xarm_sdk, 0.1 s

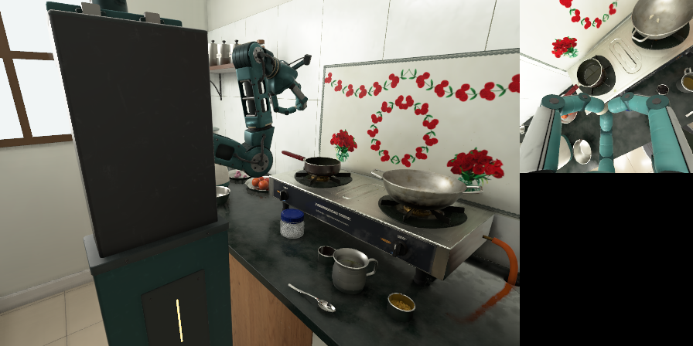R 27 -495 440, -5 -64 -77, -38 73 -57, 8, tips 0 -13 135, 10 6 135, -11 7 135. Base. Camera -589 118 503, 76 -57 -30, -60 -80 0
arm.set_servo_cartesian([27.0, -494.6, 439.8, -143.4, -16.1, -164.1])
arm.set_gripper_position(49)
arm.move_thumb(0.0, -12.7, 135.4)
arm.move_index(10.3, 5.9, 135.4)
arm.move_middle(-11.3, 6.5, 135.4)
base.move(0.0, 0.0, 0.0)

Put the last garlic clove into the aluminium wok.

arm.set_servo_cartesian([27.9, -494.6, 439.8, -143.4, -16.2, -164.1])
arm.set_gripper_position(0)
arm.move_thumb(0.0, -8.2, 132.8)
arm.move_index(9.4, 2.0, 134.1)
arm.move_middle(-6.3, -0.5, 129.4)
base.move(-36.3, 0.0, 0.0)
